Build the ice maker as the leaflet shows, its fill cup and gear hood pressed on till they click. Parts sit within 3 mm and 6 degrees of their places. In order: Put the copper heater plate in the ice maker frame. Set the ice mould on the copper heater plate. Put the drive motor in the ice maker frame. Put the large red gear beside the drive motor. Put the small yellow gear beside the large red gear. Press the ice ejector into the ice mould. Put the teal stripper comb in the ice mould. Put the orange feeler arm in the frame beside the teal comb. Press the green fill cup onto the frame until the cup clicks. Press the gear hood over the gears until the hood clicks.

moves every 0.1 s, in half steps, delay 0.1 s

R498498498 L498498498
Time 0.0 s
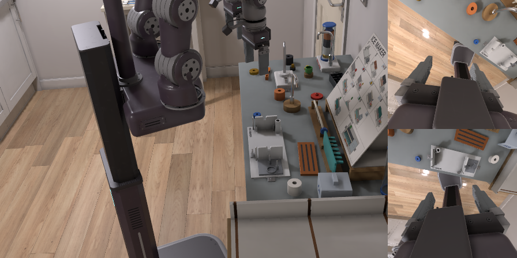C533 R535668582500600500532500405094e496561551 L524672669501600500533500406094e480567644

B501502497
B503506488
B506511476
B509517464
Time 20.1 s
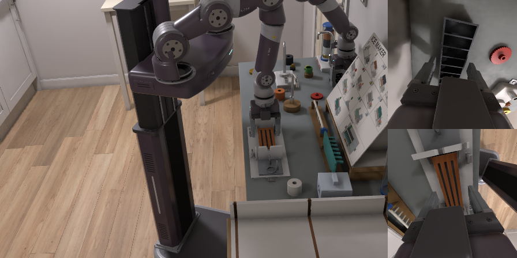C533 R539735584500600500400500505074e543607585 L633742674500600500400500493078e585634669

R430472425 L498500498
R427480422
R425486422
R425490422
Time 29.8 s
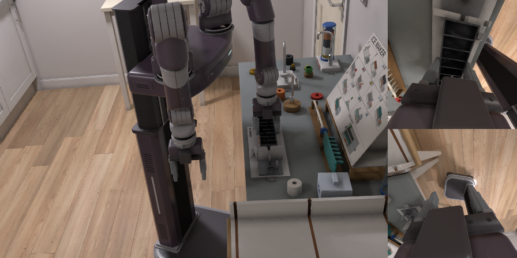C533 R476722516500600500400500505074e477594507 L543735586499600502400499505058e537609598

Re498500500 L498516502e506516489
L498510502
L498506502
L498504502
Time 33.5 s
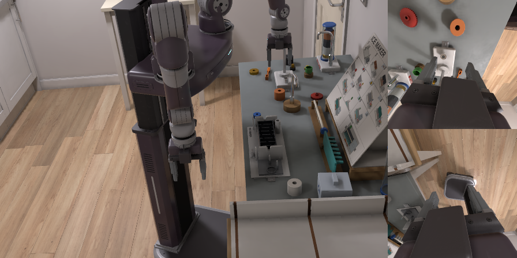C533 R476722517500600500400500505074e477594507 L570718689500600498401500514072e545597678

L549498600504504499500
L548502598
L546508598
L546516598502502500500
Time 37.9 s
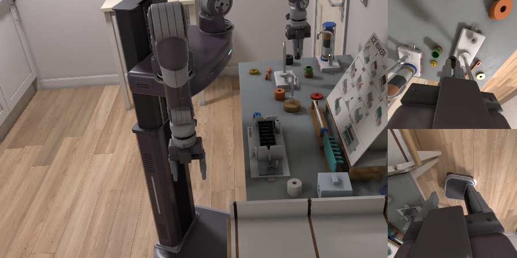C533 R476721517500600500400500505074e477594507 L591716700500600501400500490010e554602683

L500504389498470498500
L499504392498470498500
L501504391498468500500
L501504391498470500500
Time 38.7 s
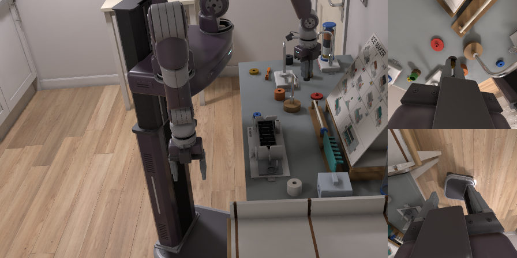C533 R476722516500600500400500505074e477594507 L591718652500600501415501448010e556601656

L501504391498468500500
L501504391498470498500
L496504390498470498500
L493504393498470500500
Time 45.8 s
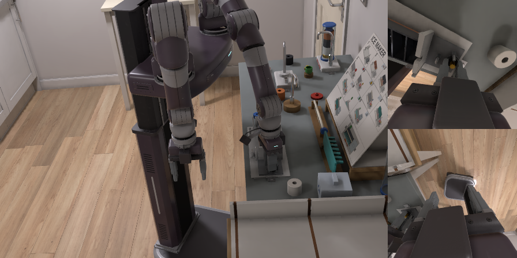C533 R476722516500600500400500505074e477594508 L540740545500600499522499403021e526634593

L498472502
L501458504500496500500
L505450513502492500500
L524458534500486500500
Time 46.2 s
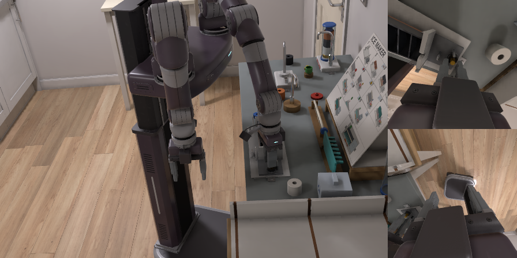C533 R476722516500600500400500505074e477594508 L540735545500600499523499403021e526630594

L543472556500478500500
Re498500498 L557484573502472500500e533470538
L565492580502472500500e538476541
L565496582500472500500e540482542
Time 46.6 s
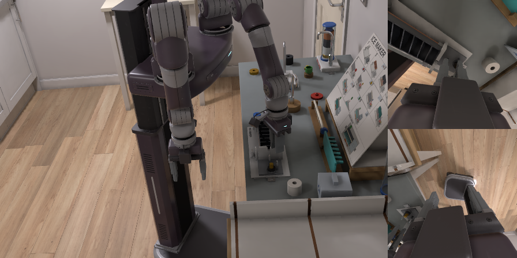C533 R476722516500600500400500505074e477594508 L549729556500600499538499408021e531620600

L566496584500472500500e542484544
Re500502498 L566496584502472500500e542484540
L563498582502472500500
L566498584502472500500
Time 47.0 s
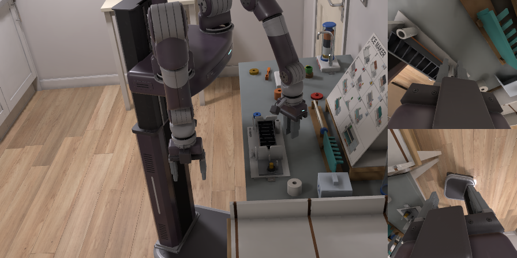C533 R476722516500600500400500505074e477594507 L563728573500600499556500417021e540616609

L566496584502472500500
L566496584502472498500
L564498584502472498500
L562498587500472500500
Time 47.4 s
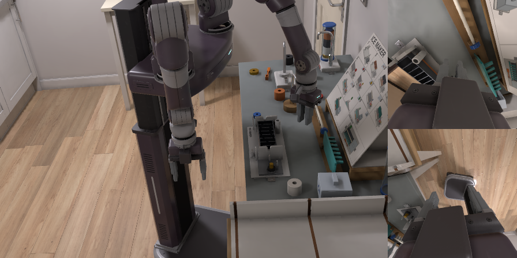C533 R476722516500600500400500505074e477594507 L578728591500600500573500431021e549614619

L560496587500472500500
L557496590502470498500
L551496593502470498500
L546498596502470500500
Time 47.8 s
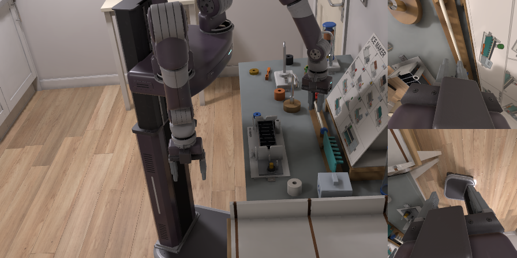C533 R476722516500600500400500505074e477594507 L591727609500600499586500448021e557613630

L540498598502472500500
L533498601502472500500
L525496603502470500500
L517498607502470500500
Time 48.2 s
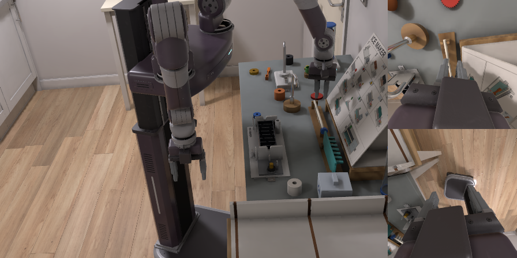C533 R476722516500600500400500505074e477594507 L600727630500600500595500468021e563612643

L509504605502470500500e505502560
L504514600502470500500e505512558
Re500500502 L504524591502470500500e508522554
L505536567502472500500
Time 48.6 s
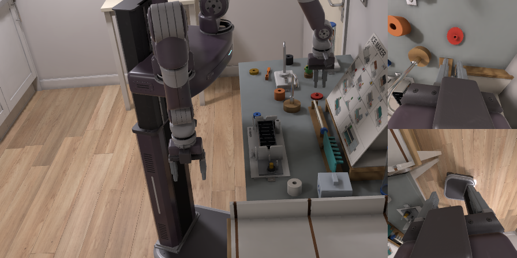C533 R476722517500600500400500505074e477594508 L603728652500600500600500490021e565613656

L503544540502478500500
L500536520502486498500
L499522506
L498510502
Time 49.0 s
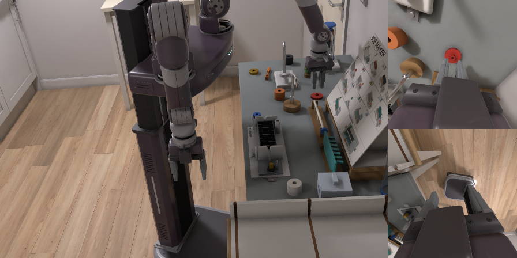C533 R476721517500600500400500505074e477594508 L604736662500600500600500507021e568619662

L498502502500500500500
hold
hold
hold
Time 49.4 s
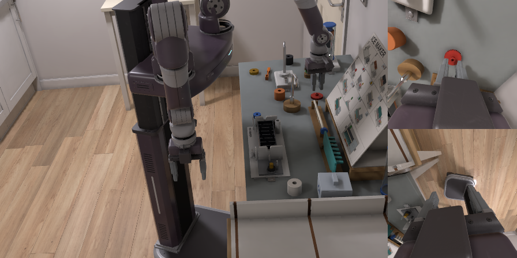C533 R476722516500600500400500505074e477594508 L604738662500600500600500508021e568621662

hold
hold
L498498500
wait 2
L498500500
hold
L498498500
hold
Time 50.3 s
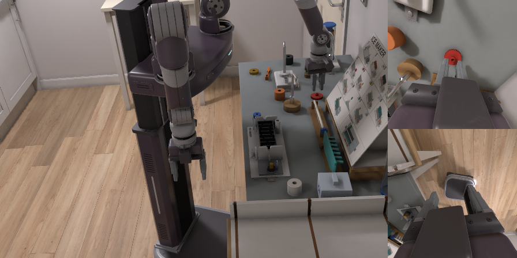C533 R476722516500600500400500505074e477594508 L604738662500600500600500508021e568621662

L498500500500500500540
L498504502500500500540
L501510504500500500529
L499514504
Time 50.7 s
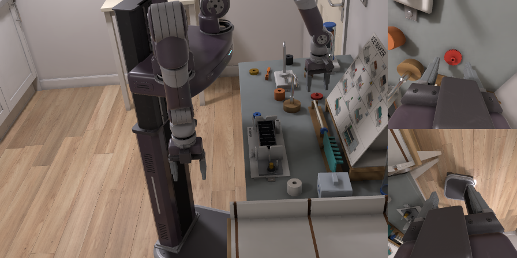C533 R476722516500600500400500505074e477594508 L604738662500600500600500508062e568621662

L498516502
L498524502
L498532502
L498530502
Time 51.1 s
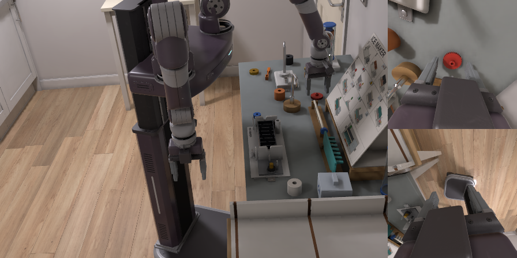C533 R476722516500600500400500505074e477594508 L604743662500600500600500508068e569625662

L498520502
L498508500
hold
hold
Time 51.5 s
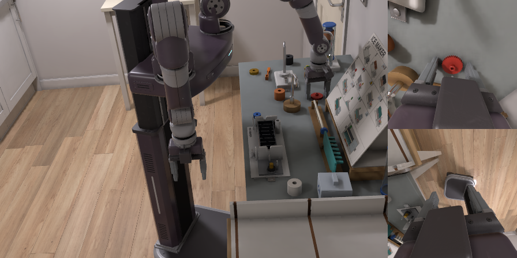C533 R476722517500600500400500505074e477594508 L604747662500600500600500508068e570629662

hold
L498500502500500500460
L500500502500500500460
L500498502500500498460
L498498502500500498490
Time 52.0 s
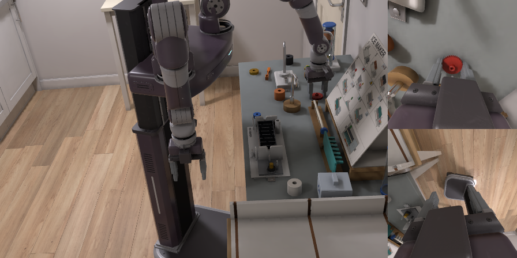C533 R476722516500600500400500505074e477594508 L604747662500600501600500508046e570629662

L498498500500500500490
L498500500500500500490
hold
hold
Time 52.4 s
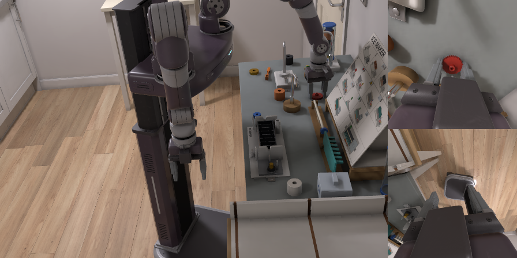C533 R476722516500600500400500505074e477594508 L604747662500600500600500508046e570629662

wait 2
L498486502
L498468500
L498442498
L498420490498502502500
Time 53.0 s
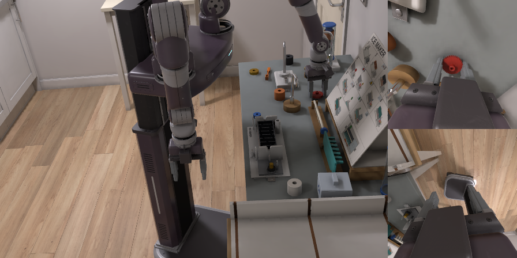C533 R476722517500600500400500505074e477594508 L604744662501600500600499508046e569626662

L496408474498504502500
L497408458500504502500
L495428433
L495452411500502500500
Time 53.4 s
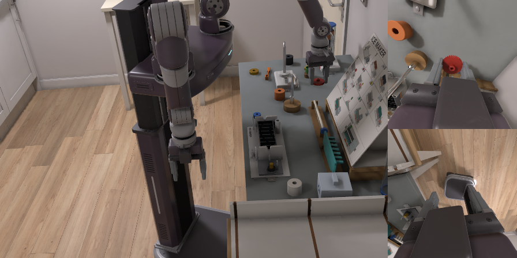C533 R476722517500600500400500505074e477594508 L603726657501600500600499505046e565611659

L492476397498504500500
L485494395
L475504395498502500500
L465506399498502500500
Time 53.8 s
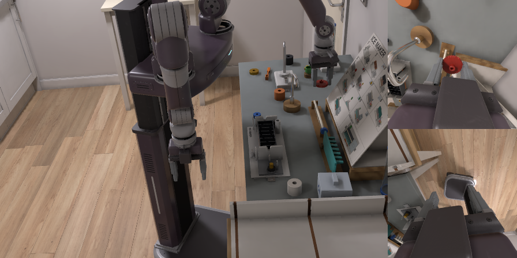C533 R476722516500600500400500505074e477594508 L601720636500600501600500503046e562607646

Re500500498 L454506404498504500500e473510444
L446506405
L441506409498502500500
L435508412498502500500
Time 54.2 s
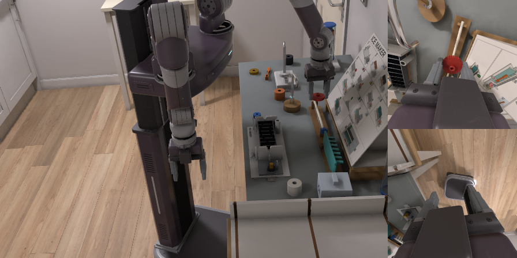C533 R476722516500600500400500505074e477594507 L592721614500600501600500501046e556608634

L432508415498502500500
L428508418498502500500
L427506418498504500500
L425506418
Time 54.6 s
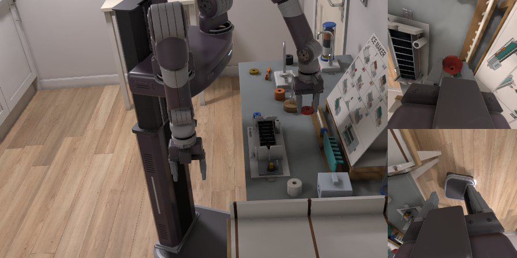C533 R476722516500600500400500505074e477594507 L578723595501600501600499500046e548609622

L425506420
L425506420498502502500
L427506422
L425508422498502500500
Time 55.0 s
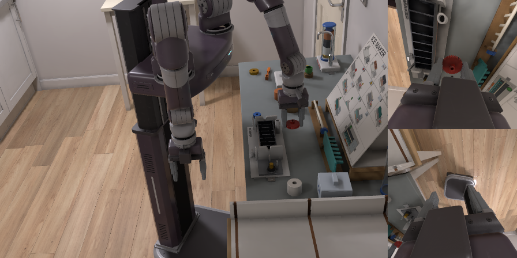C533 R476722516500600500400500505074e477594507 L562724578500600501600500498046e539611612

L425508422498504500500
L428510426
L441518439498502500500
L457524454
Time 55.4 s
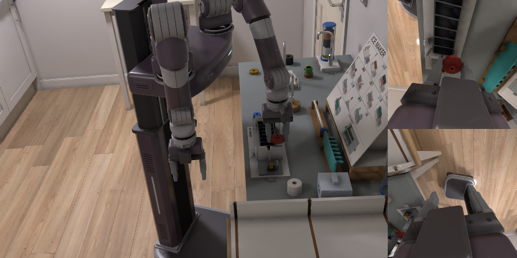C533 R476722516500600500400500505074e477594508 L547726561500600501600500496046e530616602

L474524475
L490520492
L498512500
hold
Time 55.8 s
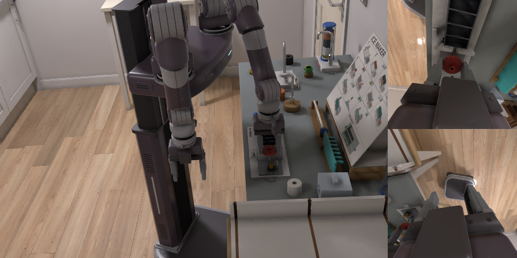C533 R476722516500600500400500505074e477594508 L541731554500600500600500495046e527622598

hold
hold
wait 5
L499498504
hold
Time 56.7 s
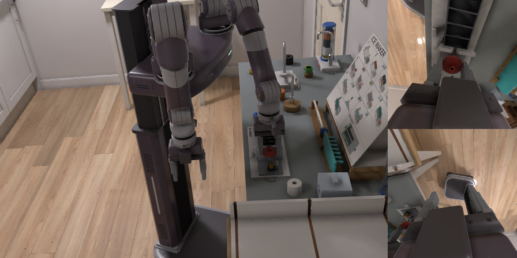C533 R476722516500600500400500505074e477594508 L541732554500600500600500495046e527622598

hold
L500498502
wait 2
L498502502
L499504504500502502500
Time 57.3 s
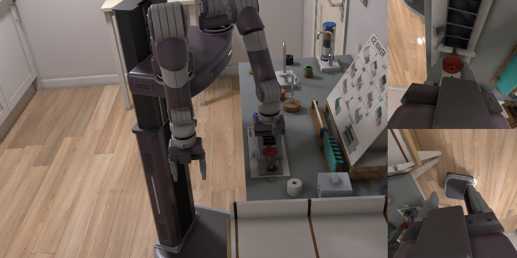C533 R476722516500600500400500505074e477594508 L541732554500600500600500495046e527622598

L498506502
L500508502500500500500
L498510502
L499512504
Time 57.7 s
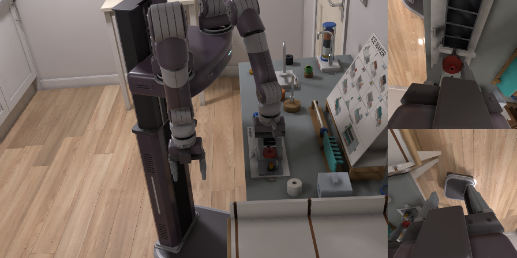C533 R476722516500600500400500505074e477594508 L541734554499600500600501495046e527624597

L499516504
L498520502
L498518502
L500512502
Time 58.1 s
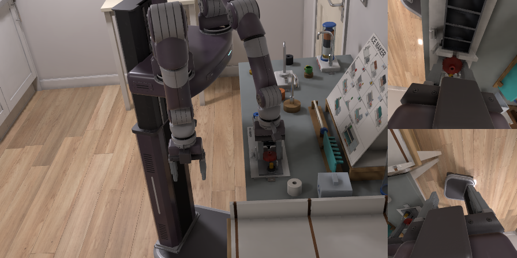C533 R476722516500600500400500505074e477594508 L541738554499600501600501495046e527628597

L500508502
L498506502
hold
hold
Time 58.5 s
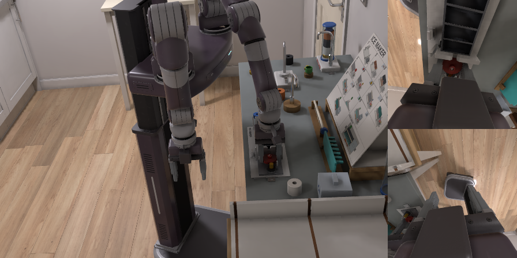C533 R476722516500600500400500505074e477594508 L541740554499600500600501495046e527629596

hold
L498500502500500500512
hold
hold
L500498502
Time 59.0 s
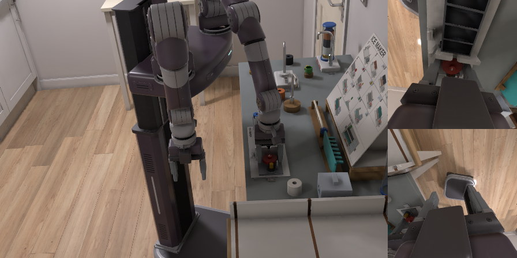C533 R476722516500600500400500505074e477594508 L541741554500600500600500495058e527629596

hold
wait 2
L498486502
L498470502
L497454507498502502500
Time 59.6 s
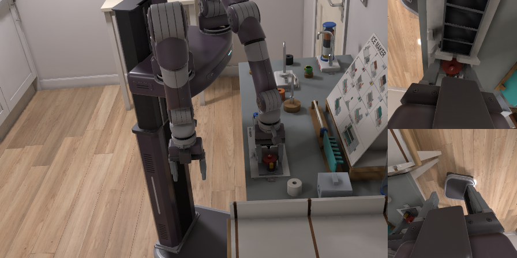C533 R476722516500600500400500505074e477594508 L541740554500600500600500495058e527629597

L493444516499508504500e498454521
L491432533499516506500
L488420550501524506500
L491416563503530503500
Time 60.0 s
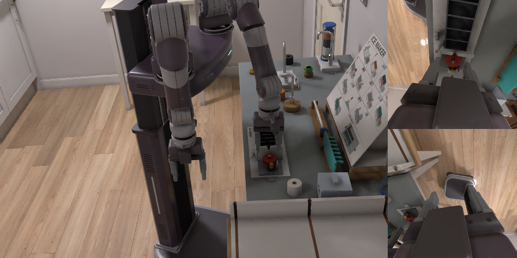C533 R476722516500600500400500505074e477594507 L540726559496600499599503486058e527613603

L496416573502534502500
L502424582504534499500
L505430587503534497500
L513440594503536497500
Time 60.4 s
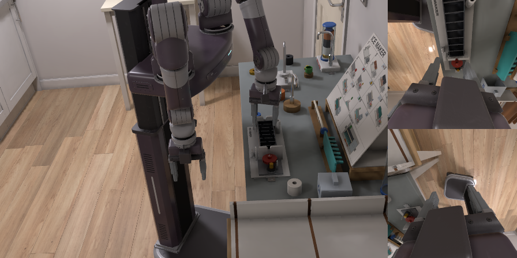C533 R476722516500600500400500505074e477594507 L539710572496600501594504466058e525599613

L520452598504536499500
L527464603505534497500
Re500500502 L531474604503534495500e502458557
Re501500504 L536484605503532495500e514460544
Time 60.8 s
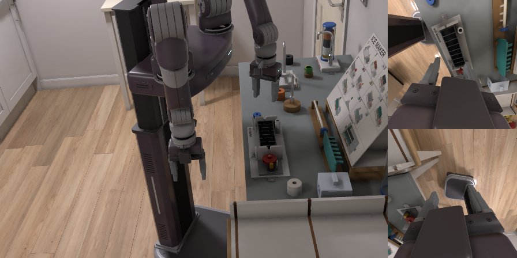C533 R476722516500600500400500505074e477594507 L543700593499600502582502443058e524587628

Re501500504 L540492606503530497500e519466539
L542498605503530495500e516480544
L542500605501530494500e511488549
Re500500500 L541500604501530494500e513490548
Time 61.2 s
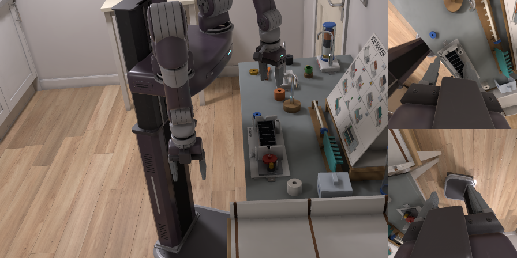C533 R476722516500600500400500505074e477594508 L552698614503600502567500425058e527580638

L541500604503530493500
L543500601503530493500
L543500601503530493500
L544500605504530491500
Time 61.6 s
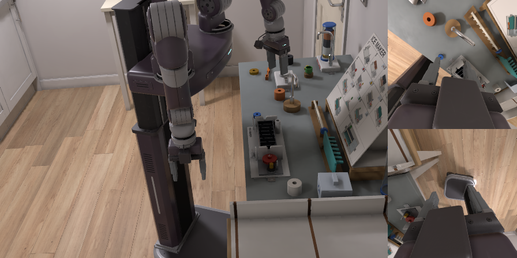C533 R476722516500600500400500505074e477594508 L562698639509600500546496411058e533577651

L543500603504528491500
L538500590505524493500
L534498581505522495500
L533498577503522495500e512502544
